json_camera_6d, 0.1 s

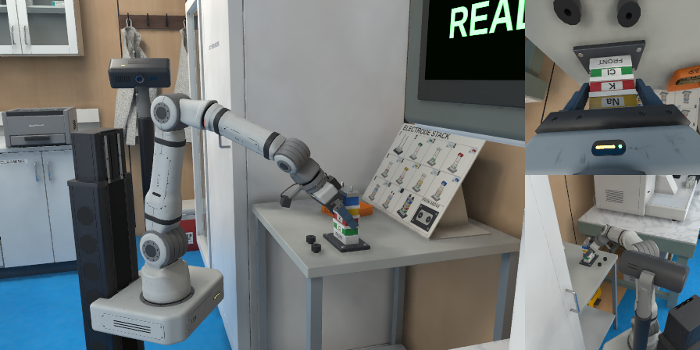R 213 112 1172, 63 71 32, -25 -20 95, 84. Base. Camera 430, -2 -98 -21
{"arm": {"position": [0.213, 0.112, 1.172], "rotation": [-0.736, 0.675, -0.054, -0.253, -0.200, 0.947], "gripper": 0.084}, "base": [0.000, 0.000, 0.000]}

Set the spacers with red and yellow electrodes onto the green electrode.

{"arm": {"position": [0.212, 0.112, 1.172], "rotation": [-0.738, 0.673, -0.055, -0.253, -0.200, 0.947], "gripper": 0.092}, "base": [0.000, 0.000, 0.000]}
